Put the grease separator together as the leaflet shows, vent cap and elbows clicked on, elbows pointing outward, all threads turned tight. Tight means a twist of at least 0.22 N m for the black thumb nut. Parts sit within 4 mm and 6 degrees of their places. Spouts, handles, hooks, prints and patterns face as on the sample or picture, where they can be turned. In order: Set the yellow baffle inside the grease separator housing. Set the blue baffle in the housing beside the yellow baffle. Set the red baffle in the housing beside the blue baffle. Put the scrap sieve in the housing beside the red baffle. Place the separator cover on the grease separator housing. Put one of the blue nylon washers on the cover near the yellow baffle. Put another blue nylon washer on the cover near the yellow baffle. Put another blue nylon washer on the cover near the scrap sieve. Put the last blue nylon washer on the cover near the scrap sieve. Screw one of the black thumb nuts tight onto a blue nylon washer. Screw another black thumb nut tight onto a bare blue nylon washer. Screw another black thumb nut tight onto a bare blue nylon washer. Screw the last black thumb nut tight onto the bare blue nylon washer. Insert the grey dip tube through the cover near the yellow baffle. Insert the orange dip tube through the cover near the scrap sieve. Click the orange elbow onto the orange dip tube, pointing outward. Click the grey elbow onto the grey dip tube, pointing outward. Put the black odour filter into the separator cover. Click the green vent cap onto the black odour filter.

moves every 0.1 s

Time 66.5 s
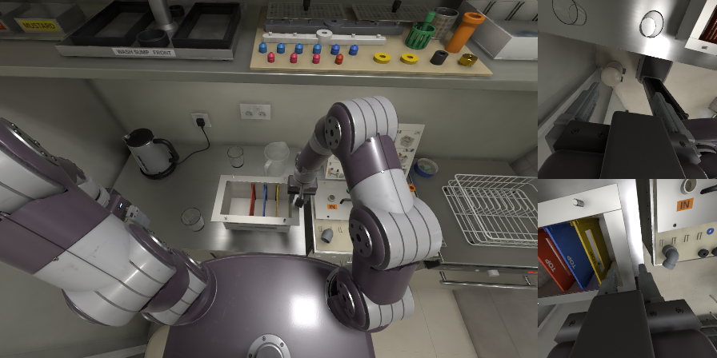C557 R527681346499600500600501496040e537562315 L401643305501600500600499498094e441538275

R557500492
R557500492
R556501492
R556501492
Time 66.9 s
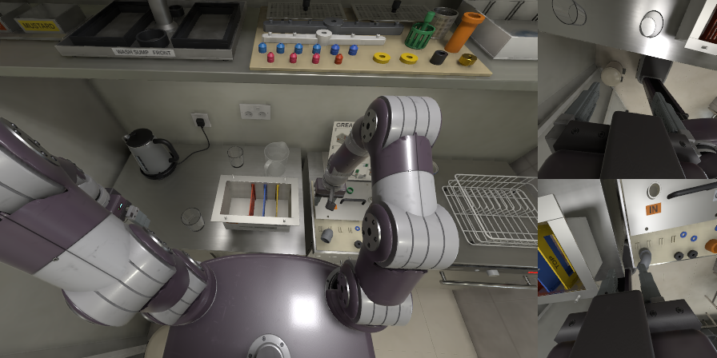C556 R553681343499600500600501496040e552561314 L401643305501600500600499498094e441538275

R556500493
R557500493
R557500493
R557500493
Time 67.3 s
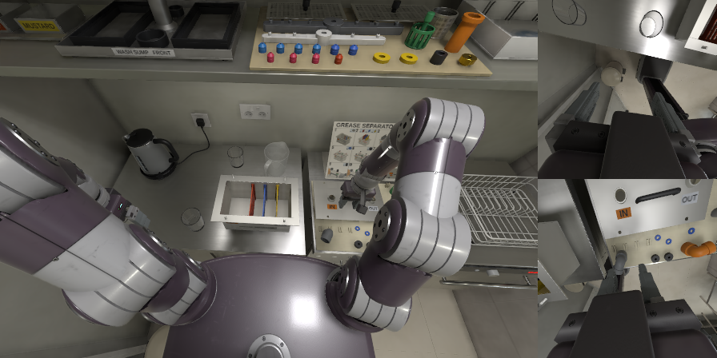C556 R576681341499600500600501496040e566562312 L401643305501600500600499498094e441538275

R557501492
R557501493
R556501493
R556500493
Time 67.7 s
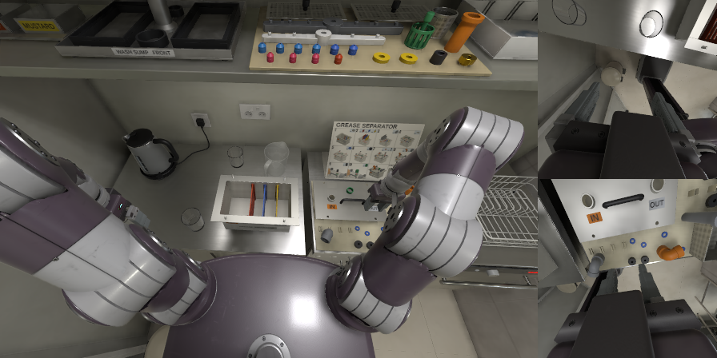C556 R599681338499600499600501496040e580565309 L401643305501600500600499498094e440538275

R556500493
R557500493
R557501493
R557501493501500499500
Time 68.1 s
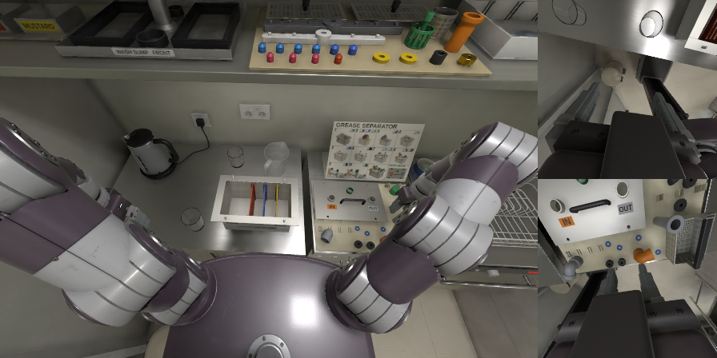C556 R619681336499600499600501496040e592570305 L401643305501600500600499498094e440538275

R556500493
R556500493
R556501493
R555504493
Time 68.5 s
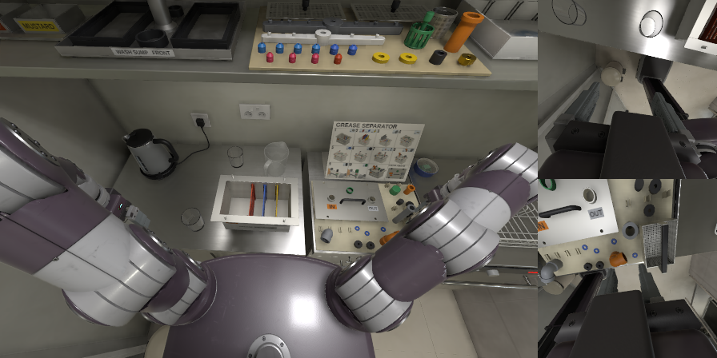C556 R645682333499600500600501496040e604579302 L401643305500600500600500498094e440538275

R554509493
R546519494
R535529495
R520532497
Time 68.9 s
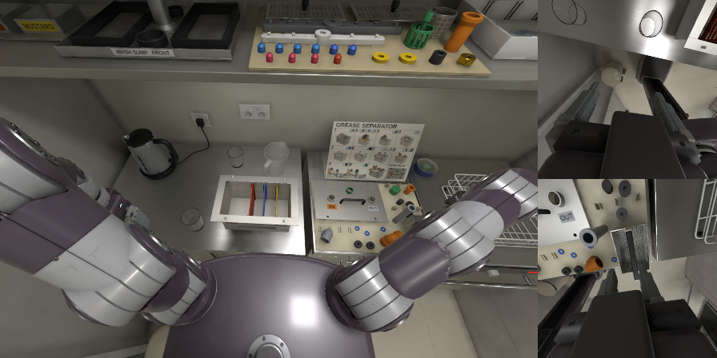C556 R663687331498600500600502495040e613596301 L401643305500600500600500498094e440538275

R507529498
R500517499
hold
R499500500
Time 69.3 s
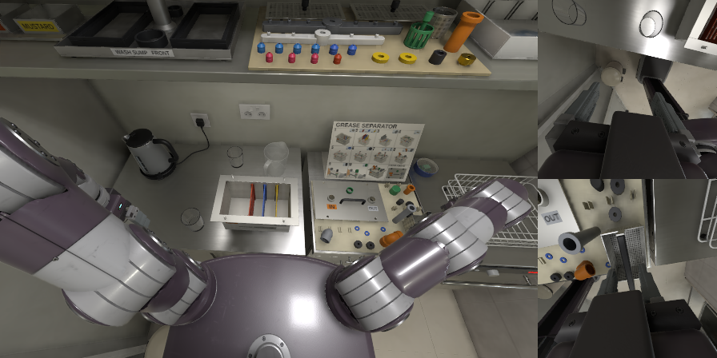C557 R666697330499600500600501495040e615604301 L401643305500600500600500498094e440538275

hold
hold
hold
hold
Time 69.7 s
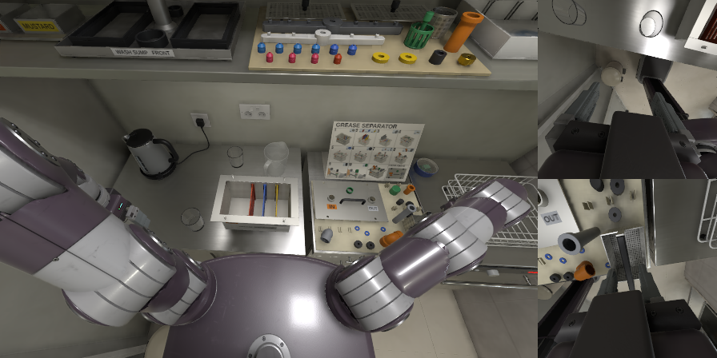C556 R666697330499600500600501495040e615604301 L401643305500600500600500498094e440538275

R499498499
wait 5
R498498500
hold
hold
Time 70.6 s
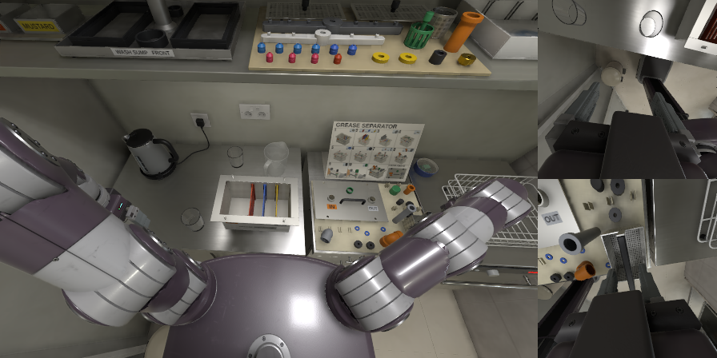C556 R666697330500600500600500495040e615603301 L401643305500600500600500498094e440538275

R498499499
hold
R499501499
R499510496500500499500
R499521494
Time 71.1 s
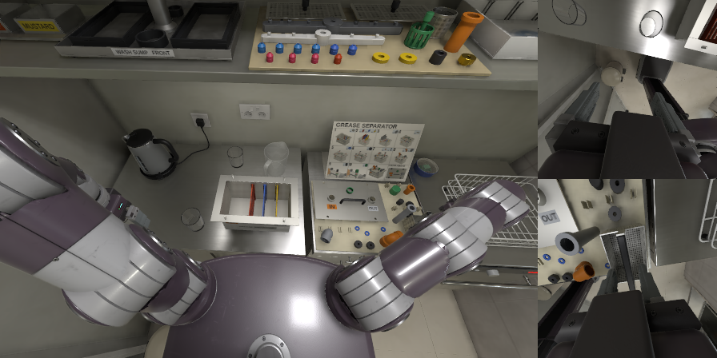C556 R666700329500600500600500495040e615604301 L401643305500600500600500498094e440538275

R498528495
R498529498
R499525499
R499519500
